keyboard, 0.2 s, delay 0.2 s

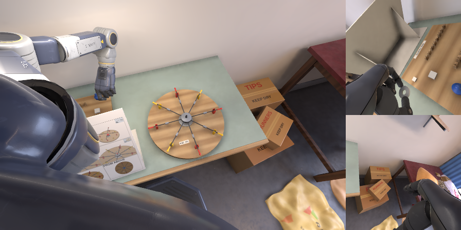R 503 253 64, 0 100 0, 43 0 91, 96, tips 15 -12 123, 21 106 124, 4 106 125, -13 107 122, -28 104 102. L -285 611 428, 0 100 1, 22 -1 97, 12, tips 18 -28 106, 17 -65 108, 6 -45 64, -10 -41 58, -22 -41 52. Base. Head 25 62. Camera 1506, 0 88 47, 100 0 0

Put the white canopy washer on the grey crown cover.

L> d54 r1 s12 x12
